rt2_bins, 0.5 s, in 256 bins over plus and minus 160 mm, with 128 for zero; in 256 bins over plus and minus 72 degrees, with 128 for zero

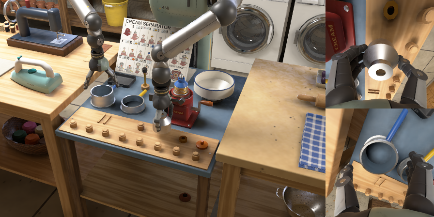R 457 -264 96, -1 0 -100, -58 82 1, 126, tips 0 -76 145, 23 74 146, 0 74 147, -23 74 146. L 590 105 69, -1 0 -100, 100 6 -1, 74, tips 0 49 145, 23 -36 146, 0 -43 147, -23 -37 146. Base. Camera 1735 573 1010, -76 -31 -58, -37 93 -1

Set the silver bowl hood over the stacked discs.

0 128 128 128 128 128 128 0 128 128 128 128 128 128 128 128 128 128 128 128 113 131 212 128 128 128 136 128 128 128 128 128 128 128 128 128 128 128 128 128 128 128
